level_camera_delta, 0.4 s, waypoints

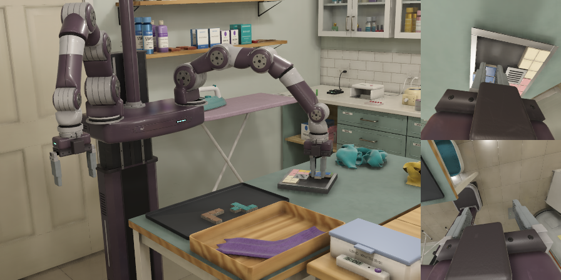R -402 460 1399, 0 100 0, -77 0 -64, 94. L 367 606 1778, 1 100 0, -92 1 40, 24. Base. Camera 656, -1 25 97, 100 4 0

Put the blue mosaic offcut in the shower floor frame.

R500500500500500500500 L499505498500500500476 B500500500
